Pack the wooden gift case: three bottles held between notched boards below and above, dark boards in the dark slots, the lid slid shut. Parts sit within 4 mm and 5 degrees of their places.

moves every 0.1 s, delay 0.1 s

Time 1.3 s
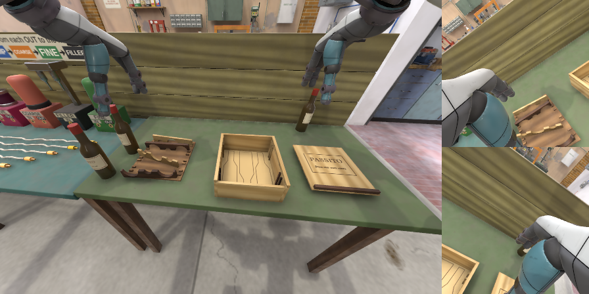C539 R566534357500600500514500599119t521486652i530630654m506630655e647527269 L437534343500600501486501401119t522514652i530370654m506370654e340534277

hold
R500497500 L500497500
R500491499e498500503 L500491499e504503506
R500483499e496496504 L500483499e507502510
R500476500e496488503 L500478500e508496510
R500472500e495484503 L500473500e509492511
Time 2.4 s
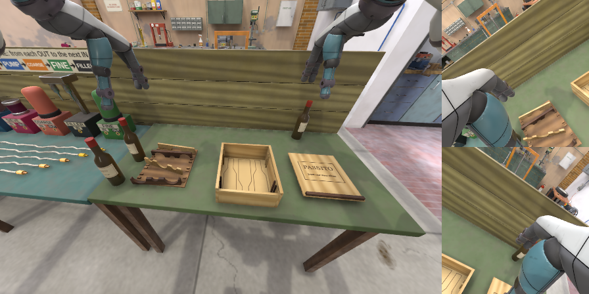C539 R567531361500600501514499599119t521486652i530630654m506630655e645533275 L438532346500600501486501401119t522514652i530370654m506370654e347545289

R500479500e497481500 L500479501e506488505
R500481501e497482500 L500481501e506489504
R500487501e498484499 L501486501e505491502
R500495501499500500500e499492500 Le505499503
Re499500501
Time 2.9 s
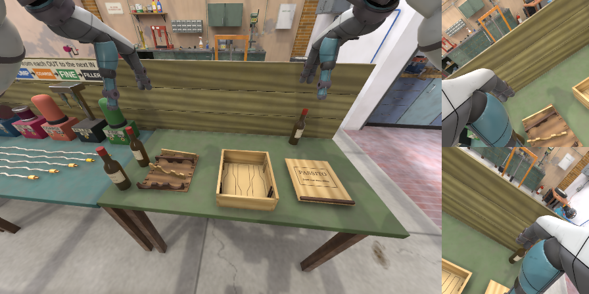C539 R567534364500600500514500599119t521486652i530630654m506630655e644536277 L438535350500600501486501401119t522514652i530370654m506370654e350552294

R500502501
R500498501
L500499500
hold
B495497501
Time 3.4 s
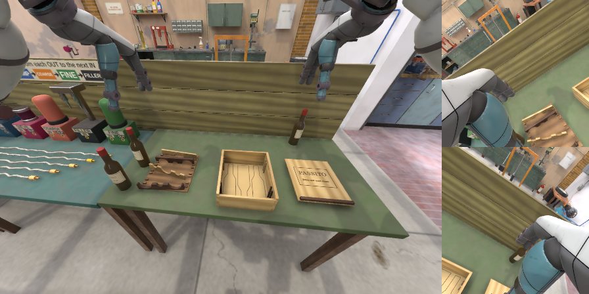C539 R567534364500600500514500599119t521486652i530630654m506630655e644536277 L438535349500600501486501401119t522514652i530370654m506370654e350552294

B484491504
B470483507
B458477510
B451473511
B450472512
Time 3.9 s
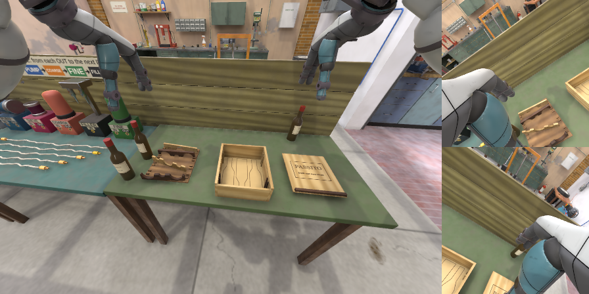C539 R567534364500600499514501599119t521486652i530630654m506630655e644536278 L438535349500600501486501401119t522514652i530370654m506370654e350552294

B455474511
B465480509
B478487505
B491495502
hold
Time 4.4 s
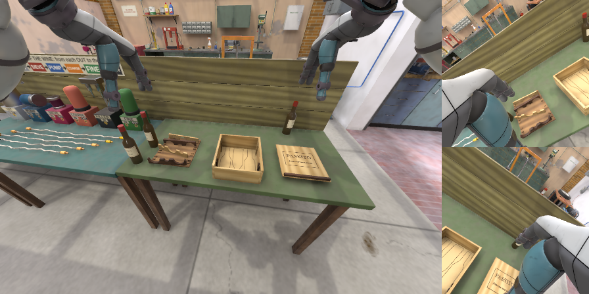C539 R567533364499600500514500599119t521486652i530630654m506630655e643536278 L438534350500600502486502401119t522514652i530370654m506370654e350552295

hold
hold
hold
hold
hold
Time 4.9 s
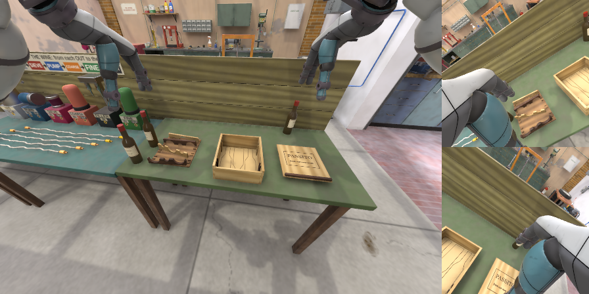C539 R567534364500600500514500599119t521486652i530630654m506630655e644536278 L438535349500600501486501401119t522514652i530370654m506370654e350552294

hold
hold
hold
hold
R501501499
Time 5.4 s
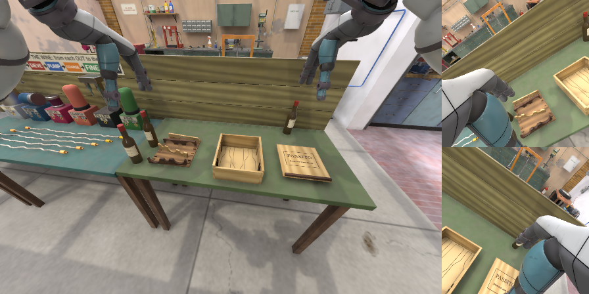C539 R567534364500600500514500599119t521486652i530630654m506630655e644536277 L438535349500600501486501401119t522514652i530370654m506370654e350552294

R502506500
R505514501501500500500
R508524500502500500500
R511533498502501500500
R514540496502501500500
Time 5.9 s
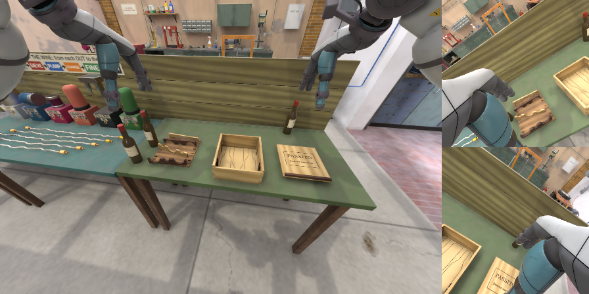C539 R570543364500600502515498599119t521486652i530630654m506630655e647541272 L438535349500600501486501401119t522514652i530370654m506370654e350552294

R514546494503500500500
R514550491503499500500
R513552487503499500500
R512552483503498500500
R510551479503497500500
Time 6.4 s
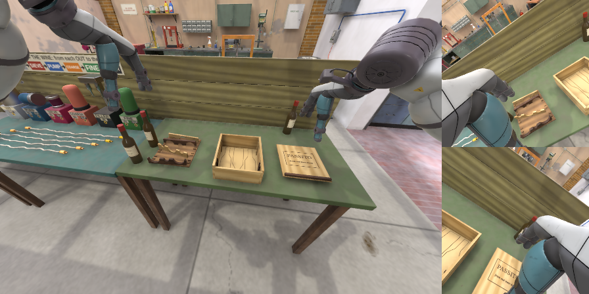C539 R577570359500600507513493599119t521486652i530630654m506630655e656553256 L438535349500600501486501401119t522514652i530370654m506370654e350552294

R508547476502497500500
R505542476501497500500
R503536477501497500500
R502530479501497500500
R501523482
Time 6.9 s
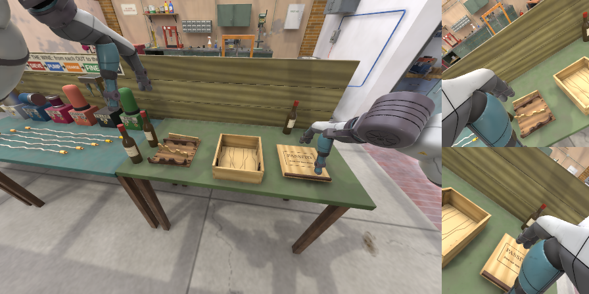C539 R580591347501599510508490599119t521486652i530630654m506630655e663558237 L438535349500600501486501401119t522514652i530370654m506370654e350552294

R500516487500498500500
R499509493
R500503498
hold
hold
hold
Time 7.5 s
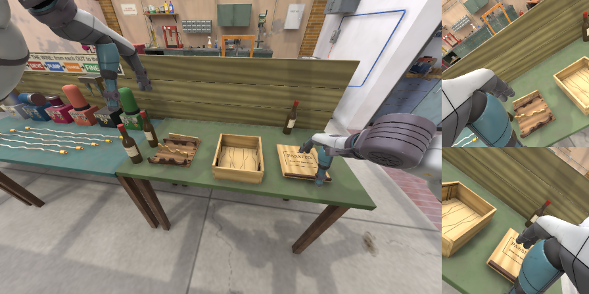C539 R580595343501599510506490599119t521486652i530630654m506630655e664558233 L438535349500600501486501401119t522514652i530370654m506370654e350552294

Li499500500m500502500
Li497500500m500524498
Li495500500m500554482
Li494500499m502565454
Li495500499m503546449
Li497498499m502519465
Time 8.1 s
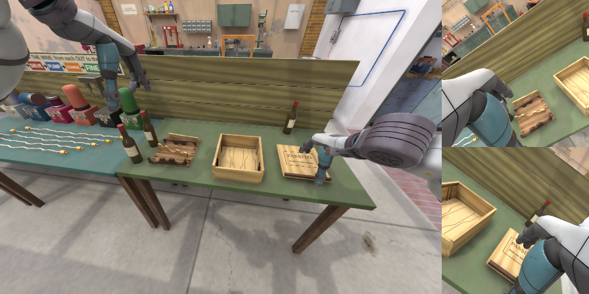C539 R580595343500599510506490599119t521486652i530630654m506630655e664558233 L438535349500600501486501401089t522514652i524373654m507436621e350552294

hold
Lm500502492
Li500501500m500500494
L500502502t500497501i500505501
L499506504t500493501i500508501e495498494
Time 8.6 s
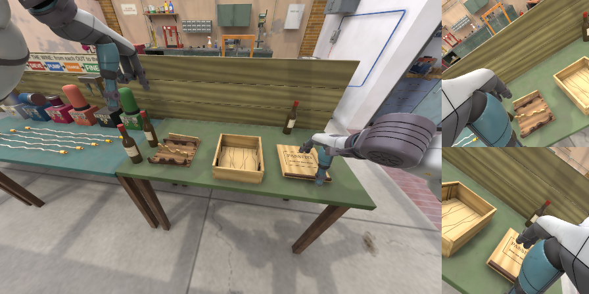C539 R580595343500599510506490599119t521486652i530630654m506630655e664558233 L438535350500600501486501401084t522514652i522373653m508446593e350552294

L497512508t500490501i500509501e489495487
L496517512501501500500t500490500i500509500e488499485
L495523517t499490500i499510500e491505487
L495528521501501499500t499490500i499510500
L494531523501501499500t500489500i500510500
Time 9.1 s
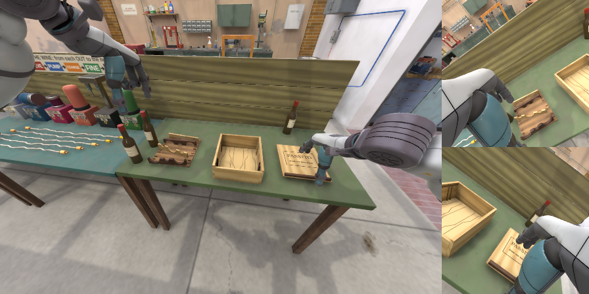C539 R580595343500599511506489599119t521486652i530630654m506630655e664558234 L437543356500600502485501401061t521499653i521388654m508445593e346553288

L493535525t500489500i500510500
L493536526501502500500t500489500i500510500
L493536526t500489500i500511500
L493535525502501499500t500490500i500511500e499517493
L493536526502501499500t500491500i501511500e500518494
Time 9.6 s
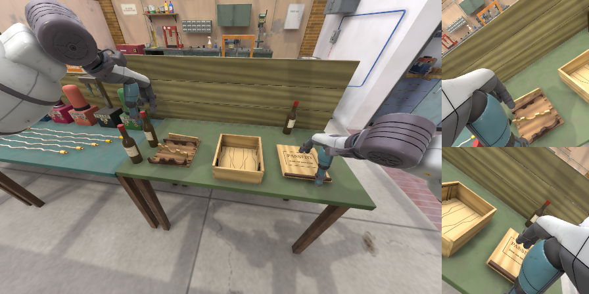C539 R580595343500599510506490599119t521486652i530630654m506630655e664558233 L433562369500600502482502402036t521481653i521405654m508445593e344561284

L494536526501502500500t500491500i501511500e499513495
L494536526501502500500t500491500i501510500e500511496
L493535526502501500500t500490500i500504500
L493536525502501500500t500501500
L493536526t501495499i501508499m500500499
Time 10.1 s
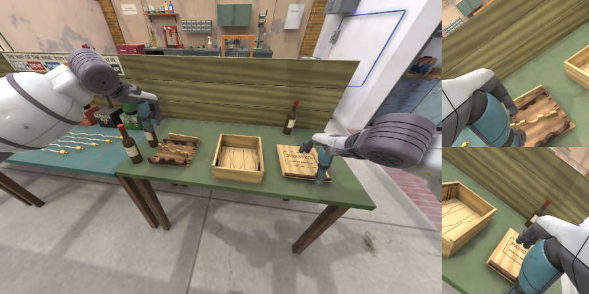C539 R580595343500599510506490599119t521486652i530630654m506630655e664558233 L429580383501600504480504402015t521468653i523418655m508446593e345568282

L494536526501501499500t500499500i500501500m500500501
L494536526501502499500i500501500m500500501
L493536526502502500500t501490498i501508498m500500498
L493536525t500499500i500499500m501500500
L494535524502501500500t500498500i500501500m500500501
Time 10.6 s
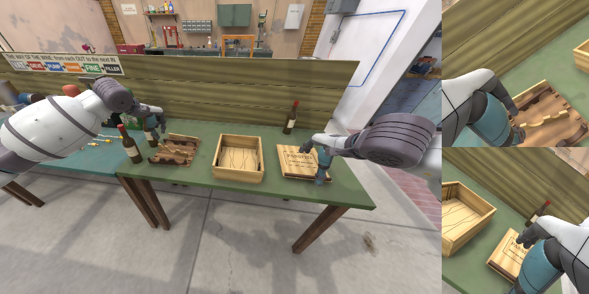C539 R580595343501599510506490599119t521486652i530630654m506630655e664558233 L426600397501600505477505403006t522462652i524425653m508446592e349576284

L495532522t499503501i499494501m500500501
L496529519501501500500e506509504
L497526514501501500500
L497521511
L499516507
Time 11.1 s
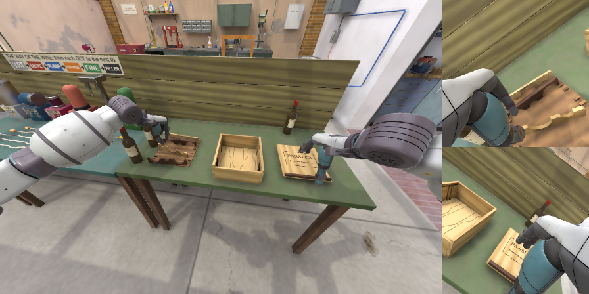C539 R580595343501599510506490599119t521486652i530630654m506630655e664558233 L423615407502600506475506403011t521464653i523419654m509446593e352581286

L499511503
L500506501
hold
hold
Lt500499500i500499500
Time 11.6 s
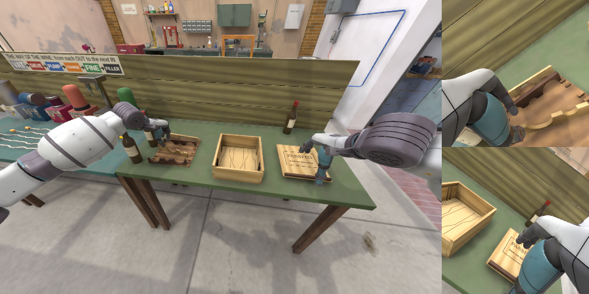C539 R580595343500599510506490599119t521486652i530630654m506630655e664558233 L423619409501600507475507403011t521464653i523419654m509446593e353582286

L500502499t500497500i500502500
L500505499i500503500
L500510498
L501514498t500497500
L501516498t501491498i501507498m500500497
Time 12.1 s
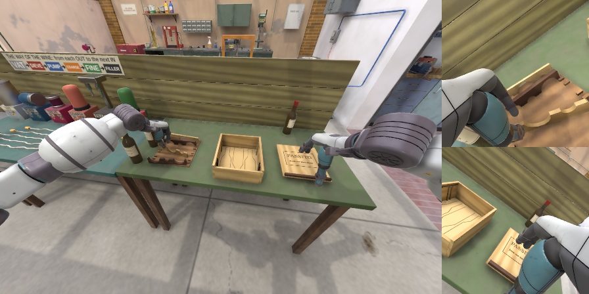C539 R580595343500599510506490599119t521486652i530630654m506630655e664558233 L423623408501600506475507403007t521461653i523422654m509446593e353583285

L500515499t500499500i500501500m500500501
L500511500t500497499i500503499m500500499
L500507500t499504501i499496501m500500502
L500503500i500498501m500500501
hold
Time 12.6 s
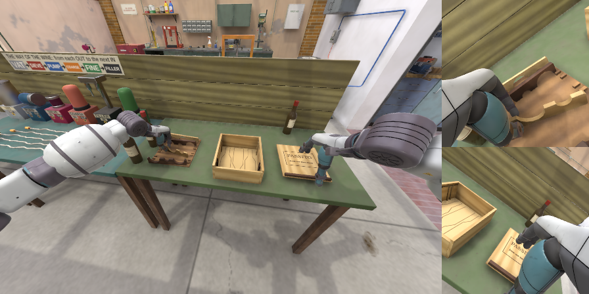C539 R580595343500599510506490599119t521486652i530630654m506630655e664558233 L423628408501600507475507403004t521459653i524423654m509446593e353585284

Lt500502500
hold
Lt500498500i500501500
Lt500495500i500504500
Li500504500
Lt500496500i500505500
Lt500496500i501505500
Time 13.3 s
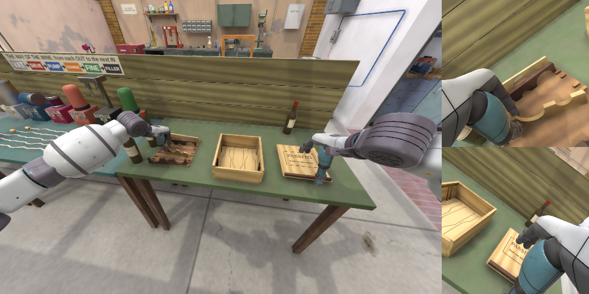C539 R580595343500599510506490599119t521486652i530630654m506630655e664558233 L423628408501600507475507403000t521456653i524426655m509446593e353585284

Lt500496500i501505500
Lt500501500
Lt501494498i501506498m500500499
Lt502487495i502513495m500501496
Lt502481493i503517493
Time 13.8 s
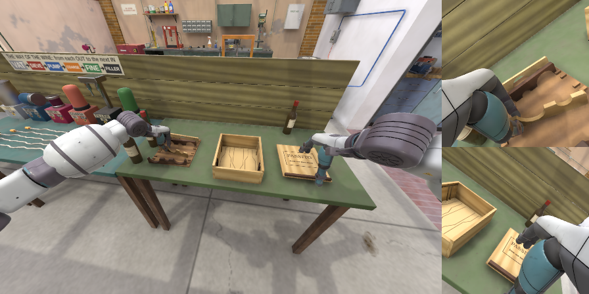C539 R580595343500599510506490599119t521486652i530630654m506630655e664558233 L423628408501600507475507403000t522454653i525431655m509446592e353585284

Lm500500496
L500497500t502482494m500500496
L501492500m500500496
L505483500m500500496
L510477500
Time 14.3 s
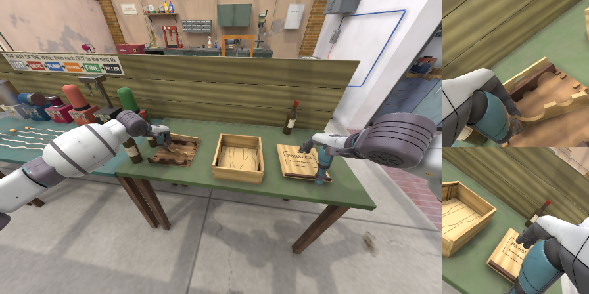C539 R580595343501599510506490599119t521486652i530630654m506630655e664558233 L424626408502600507475507403000t522453653i525431655m509446585e353584285

L520471500500499500500m500500496
L530468500500497500500e512496518
L541469500500495500500m500500497e519498524
L546472500500494500500m500499498
L550476499500494500500
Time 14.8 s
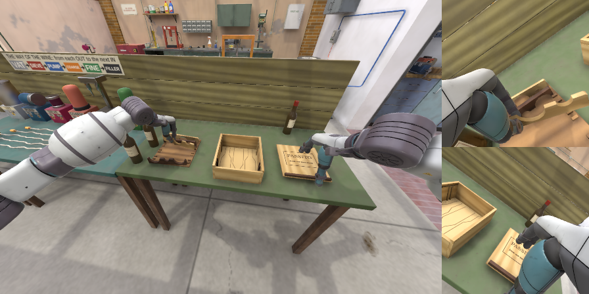C539 R580595343501599510506490599119t521486652i530630654m506630655e664558234 L438611408502600507480507402000t522453653i525431655m509446580e361584295

L551479500500493501500m500498498
L553485500500494501500
L555490499500494501500e538504530
L555495499500495500500e539504528
L555498499500496500500e542505526
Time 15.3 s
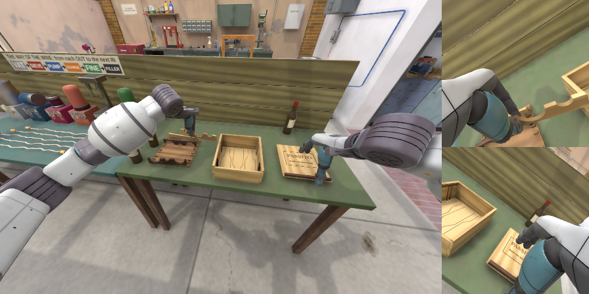C539 R580595343501599510506490599119t521486652i530630654m506630655e664558234 L466602407501600507492507401000t522453653i525431655m509444578e380587310

L556500499500496500500e544506524
L556500500500496501500e546504523
L555500499500496501500e547503521
L553500499501496500500e545502519
L548501499501496500500e541501515
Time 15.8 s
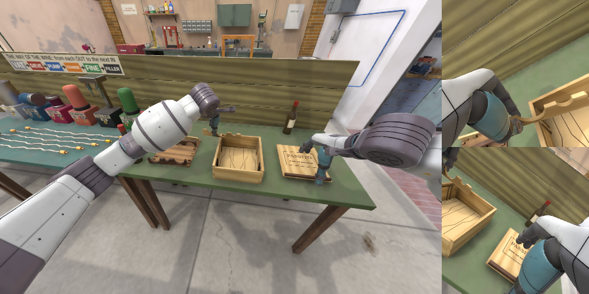C539 R580596343501599510506490599119t521486652i530630654m506630655e663558234 L495602407500600506499506400000t522453653i525431655m509444578e404589322

L541502499
L531501500
L521504500
L512503500
L506503500
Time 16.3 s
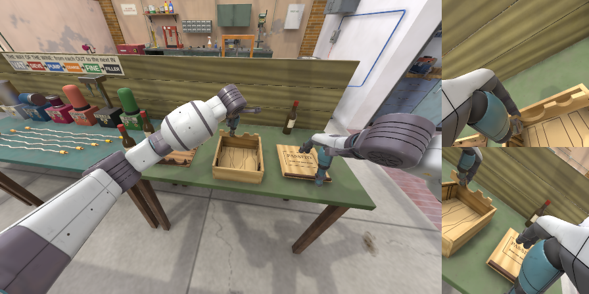C539 R580596343501599510506490599119t521486652i530630654m506630655e663558233 L513604407500600507502507400000t522453653i525431655m509444578e418590326

L502503500t503483494
L501502500
L500501500500499500500
hold
hold
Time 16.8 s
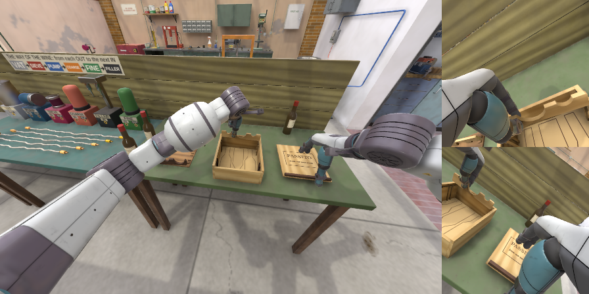C539 R580595343501599510506490599119t521486652i530630654m506630655e664558233 L514605407500600507503507400000t522453653i525431655m509444578e419590326

hold
L499500499501500499500
L499501499501499499500
L499502499502498499500
L500503499502498499500
L500507499502499499500
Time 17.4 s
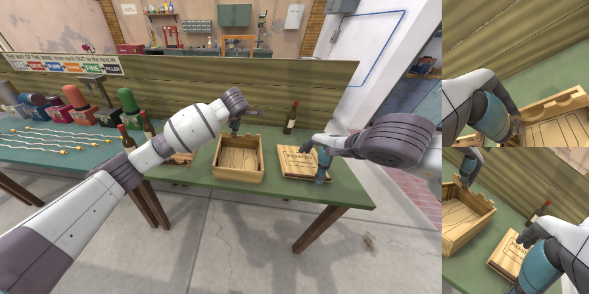C539 R580595343500599510506490599119t521486652i530630654m506630655e664558233 L513605407501600509505509401000t522453653i525431655m509444578e418592325

L500510499
L500512499
L500511500
L500509500e498501499
L500507500
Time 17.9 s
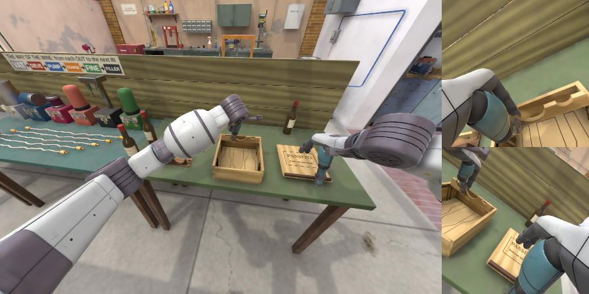C539 R580595343500599510506490599119t521486652i530630654m506630655e664558233 L513611407502599510506510401000t522453653i525431655m509444578e417594323

L500504500
L500503500
Lt504483494
hold
hold
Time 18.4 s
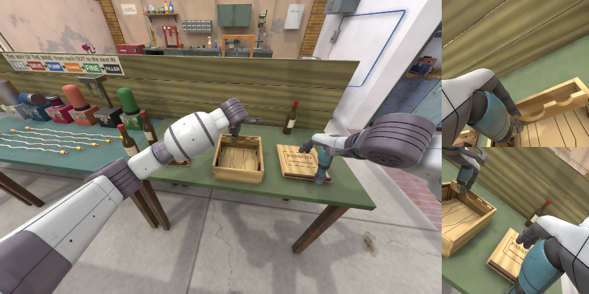C539 R580595343500599510506490599119t521486652i530630654m506630655e664558233 L513612407502599510505510401000t522453653i525431655m509444578e416595323

L500501500
L500503500
L500509500
L500515500
L500520500502500500500
L500522499505500499500
